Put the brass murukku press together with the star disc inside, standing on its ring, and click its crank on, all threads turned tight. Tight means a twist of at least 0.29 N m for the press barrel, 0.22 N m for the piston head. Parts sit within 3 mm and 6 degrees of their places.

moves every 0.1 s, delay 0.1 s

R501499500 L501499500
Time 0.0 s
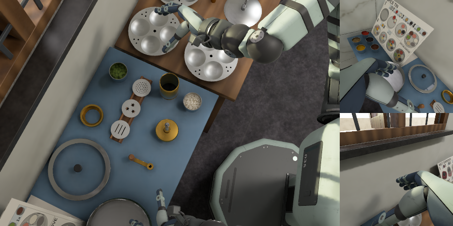C577 R501723356423563488485501599081t513490603i518589604m503590605r489590602e593675367 L490744255460559570562461568080t513510603i518411604m503411605r489410602e549680185

hold
Ri501500500r500491501
Rm501500500r500464495
Ri502500500m502500500r502447472
Rr502458456
Rr502483465
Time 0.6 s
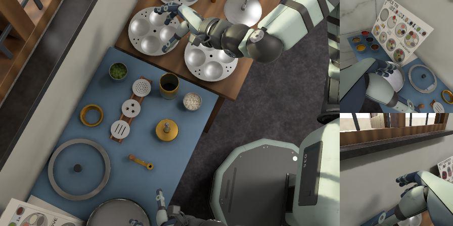C577 R501723357423563488485501599081t513490603i519589604m504590605r489551595e593675367 L490744255460559570562461568080t513510603i518411604m503411605r489410602e549680185

Rr501497483
Rr500499494
Rr500500495
hold
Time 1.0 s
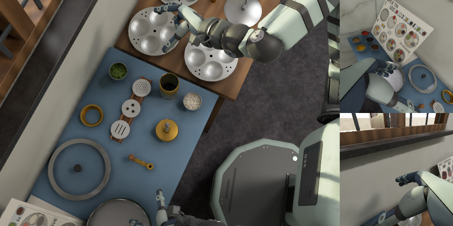C577 R501723357423563488485501599081t513489603i520589604m505590605r492533559e593675367 L490744255460559570562461568080t513510603i518411604m503411605r489410602e549680185

Li501500500r500509501
Lm501500500r500536496
Li502500500m502500500r502553473
Lr502542457
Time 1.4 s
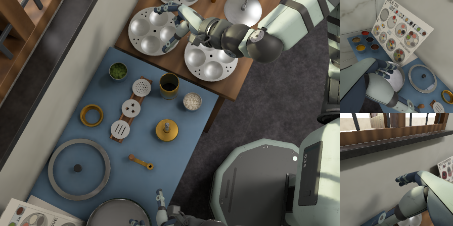C577 R501723357423563488485501599081t513489603i520589604m505590605r492534555e593675367 L490744255460559570562461568080t513510603i518411604m504411605r489425603e549680185

Lr502519463
hold
hold
Lr500499496
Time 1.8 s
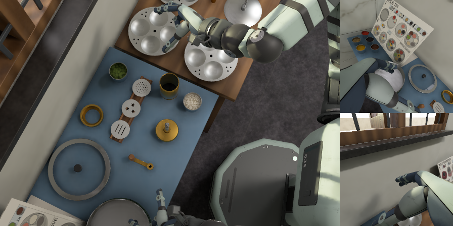C577 R501723357423563488485501599081t513489603i520589604m505590605r492534555e593675367 L490744255460559570562461568080t513511603i520411604m505411605r491467559e549680185

B502503496
B508511484
B515521469
B522530455
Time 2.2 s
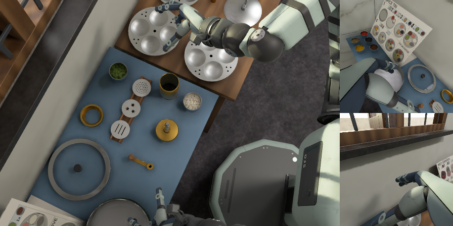C577 R502723359423562490488501599081t513489603i520589604m505590605r492534555e593675364 L488744257462559571564462566080t513511603i520411604m505411605r491466556e541680185

R497500495 B529537443
L499501497 B534543435
B536547430
B536546429
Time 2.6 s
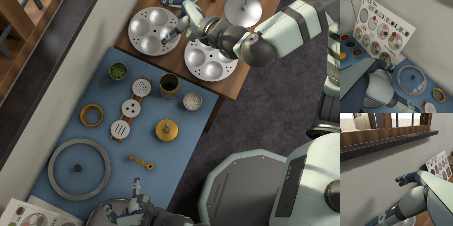C577 R502723362422563502503501600081t513489603i520589604m505590605r492534555e594675356 L473744264473559576573461556080t513511603i520411604m505411605r491466556e518681185

B535544431
B532540438
B526534448
B519526461
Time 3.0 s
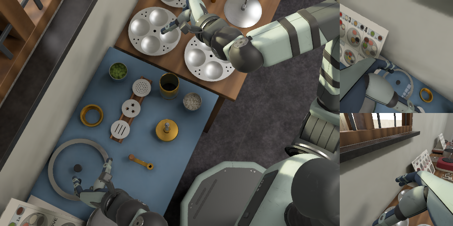C577 R505723369424563518524501597081t513489603i520589604m505590605r492534555e594675343 L456745279489559580583461540080t513511603i520411604m505411605r491466556e485680192

B512516475
B505506490
hold
hold
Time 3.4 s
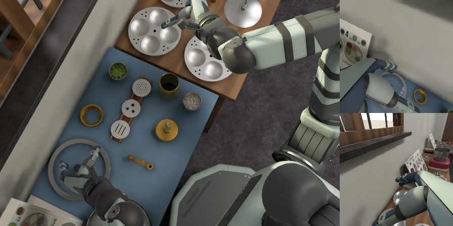C577 R506723371426563524531501595081t513489603i520589604m505590605r492534555e594675339 L451744286496559581586461533080t513511603i520411604m505411605r491466556e472680197

hold
hold
hold
hold
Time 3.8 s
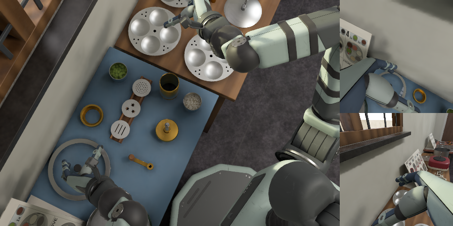C577 R507723371426563524531501595081t513489603i520589604m505590605r492534555e593675339 L452744286496559580586462533080t513511603i520411604m505411605r491466556e472680197

hold
R502499499 L502499500
R501500498 L502501502498503501500
R500502497 L502505505495507501500
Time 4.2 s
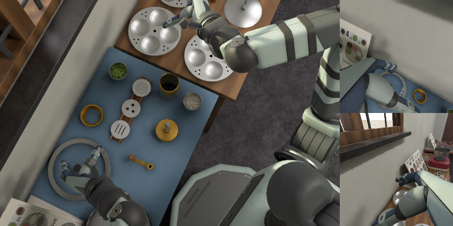C577 R507723371426563524531501595081t513489603i520589604m505590605r492534555e593675339 L451744286496559580586461533080t513511603i520411604m505411605r491466556e472680197

R498504496 L503511510490513502500
R497506494500498500500 L505515515487520503500t500498501i500504501m500502500
R493511491500494499500 L507518519485525504500t500495501i500508501m500505500
R489515490501489498500t500502501i500496501m500498500 L508519521484528504500t500492501i500510501m500508500
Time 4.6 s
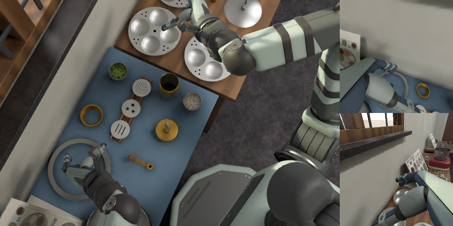C577 R506725370426563523530501595081t513489603i520589604m505590605r492534555e592675339 L453749290508569571592468521080t513510603i520412605m505411605r491466556e471681201

R485520489501485497500t500505501m500495500 L508520521485530505500t500491501i500510500m500510500
R483524488501483497500t500512503i500492502m500494501r500500499 L507520521486531505500t500490500i500509500m500511500
R484526488502481497500t500502501i500499500m500499500r500500501 L507520521488531505500t500491500i500504500m500505500
R486528489502481497500t500504501i500499500m500498500r500500501 L508519521490531505500t500496500i500503500m500505500
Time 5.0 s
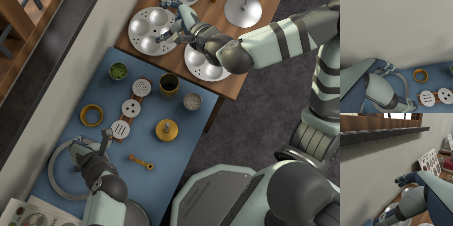C577 R499733365425566509510499599077t513495605i520584606m505585606r492534555e591679343 L457759298528585545596476486063t513499605i520426605m505423605r491466556e468684211

R490530489501481497500t500497499i500502499m500500499 L509518521491532505500i500499500m500501500
R495531489501481497500 L508518520493532505500t500491500i500504500m500505500r500500499
R502532490501480497500 L508519520495533505500t500499500i500501500m500501500r501500500
R507532491501480496500i500501500 L508518520496533506500t500497500i500502500m500503500
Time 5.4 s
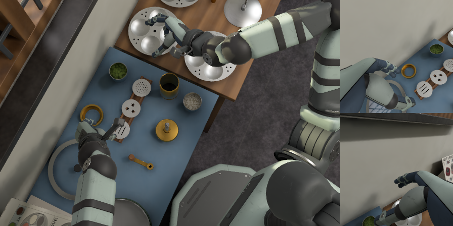C577 R494747360429569489482497598076t513496605i520584605m505584605r491534556e594690352 L460768307536592517581478446053t513493605i520428606m505427605r491466556e467687222

R512531492501481496500 L508518519498533506500t500502500i500499500m500501500
R515530492501481497500 L508519519499533506500m500501500
R517529492502480497500 L508520518501533506500m500499500r499500500
R518528493502480497500 L508521518503532507500e498520523
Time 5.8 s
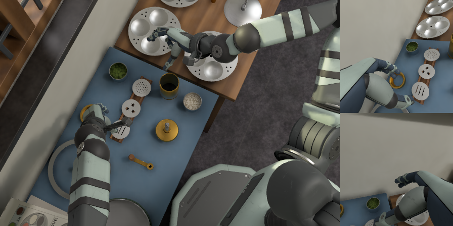C577 R499760356438573471455497589078t513494604i520585605m505585605r491534556e605704358 L463776315531595496547481414050t513492605i520429606m505429605r492466556e467693232

R517528492501481497500 L509522517504532507500e498522522
R515528491501481496500 L509524516505532507500
R511525492502483497500 L510526516507532507500
R507521493501486498500 L511528515509531508500
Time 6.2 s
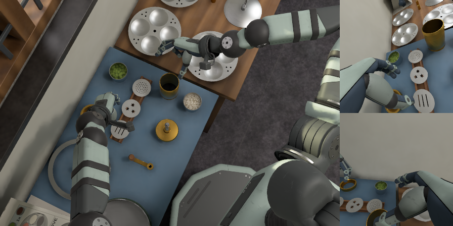C577 R506773353453577457431499573078t513494604i520585605m505585605r491534556e614716359 L467786323516598488503488401051t513492605i520428606m505428605r491466556e467701242

R503516493501490498500 L511528513509528507500
R500510495501494498500 L509525510508523506500
R499506496500496499500 L507518506506515505500
R499503497500498500500 L504510503504508503500
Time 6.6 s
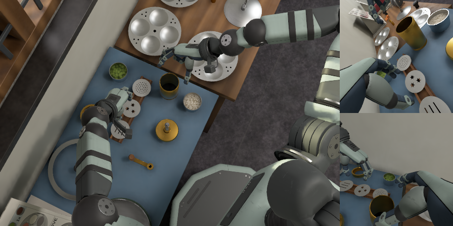C577 R508781350462579451421500561078t513494604i520585605m505585605r491534556e613717360 L471798330503600496463498407051t513492605i520428606m505428605r491466556e467711250

L503503501502504501500
R501499498
L500499498
hold
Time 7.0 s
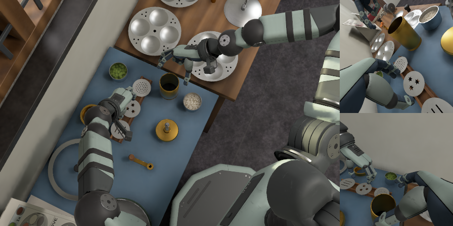C577 R508782350463578450419500559078t513494604i520585605m505585605r491534556e612717360 L472801331500600500455500410051t513492605i520428606m505428605r491466556e468713251

hold
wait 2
R501498498 L500498498
hold
R500499498
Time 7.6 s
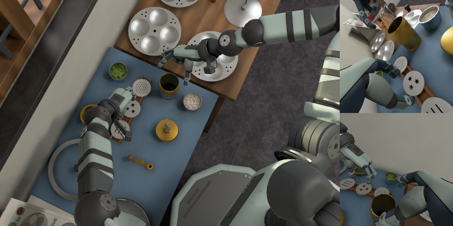C577 R508782350463578450420500559078t513494604i520585605m505585605r491534556e612717360 L472801331500600500456500410051t513492605i520428606m505428605r491466556e468713251

L501500498
hold
R500499498
R499500497 L501499499
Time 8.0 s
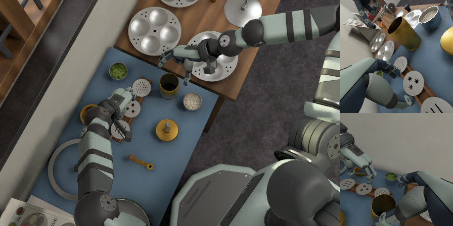C577 R508782350463578450420500559078t513494604i520585605m505585605r491534556e612717360 L472801331500600500456500410051t513492605i520428606m505428605r491466556e468713251

R497502496 L503501500
R496506495500499499500e490501503 L504503502
R495511495 L504507502
R495515495 L504511503
